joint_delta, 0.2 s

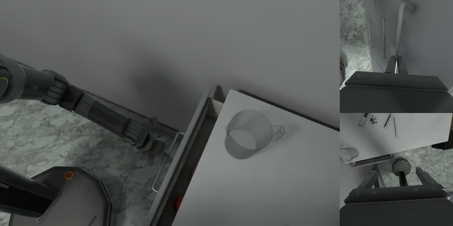R joints 122 -8 3 28 -115 33, 599 89 766, 0 0 -100, 0 -100 0, 110. L joints -13 22 80 25 -29 -91, 409 427 82, 62 7 -78, 78 9 62, 10. Torso joints 929. Camera 561 187 1219, -20 33 -92, 85 52 1

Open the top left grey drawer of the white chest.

R498500504500498501500 L440498542499512500491
